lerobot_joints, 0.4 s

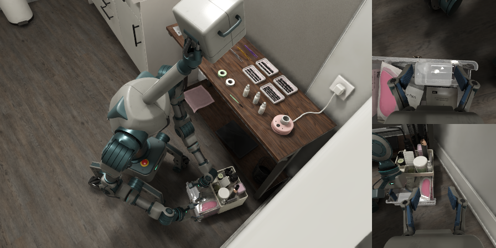R joints 12 4 2 101 57 -48 109, 476 -145 296, 59 58 -56, 70 -71 1, 64. L joints 46 -6 -26 43 31 -67 57, 400 -12 122, -29 -38 -88, -71 70 -6, 91. Torso joints 17. Base. Camera 535 -558 1772, -20 51 -84, 91 41 3
{"right_j1.pos": 11.6, "right_j2.pos": 4.4, "right_j3.pos": 2.2, "right_j4.pos": 100.9, "right_j5.pos": 57.0, "right_j6.pos": -48.4, "right_j7.pos": 109.2, "right_grip.pos": 66, "left_j1.pos": 45.8, "left_j2.pos": -6.2, "left_j3.pos": -26.2, "left_j4.pos": 42.7, "left_j5.pos": 31.1, "left_j6.pos": -66.7, "left_j7.pos": 56.6, "left_grip.pos": 95, "t1.pos": 17.3, "forward.pos": 0.0, "left.pos": 0.0, "turn_left.pos": 0.0}

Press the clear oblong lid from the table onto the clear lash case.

{"right_j1.pos": 11.6, "right_j2.pos": 4.4, "right_j3.pos": 2.2, "right_j4.pos": 100.9, "right_j5.pos": 57.0, "right_j6.pos": -48.4, "right_j7.pos": 109.2, "right_grip.pos": 67, "left_j1.pos": 47.7, "left_j2.pos": -7.3, "left_j3.pos": -26.6, "left_j4.pos": 39.8, "left_j5.pos": 30.1, "left_j6.pos": -67.9, "left_j7.pos": 58.4, "left_grip.pos": 95, "t1.pos": 17.4, "forward.pos": 0.0, "left.pos": 0.0, "turn_left.pos": 0.0}
